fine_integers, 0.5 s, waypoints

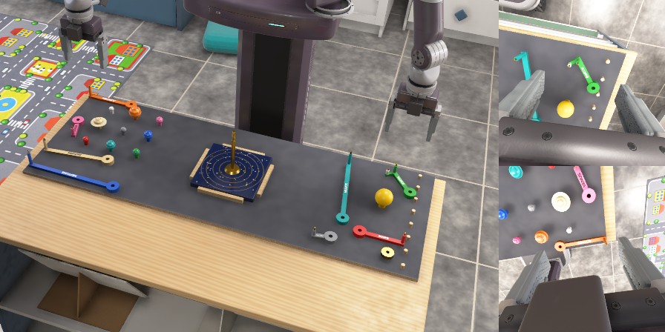R 355 -392 203, 0 0 -100, 0 -100 0, 94. L 285 468 159, 0 0 -100, 0 100 0, 94. Base. Camera 1633 441 1156, -72 -20 -67, -31 95 5
35546,-39226,20304,31409,7,-51,9400,28536,46755,15896,-7,-31384,10,9400,0,0,0

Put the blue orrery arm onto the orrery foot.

41345,-35391,17481,30940,-5725,-20,6800,28490,46753,15905,-3,-31392,13,9400,41,4,6
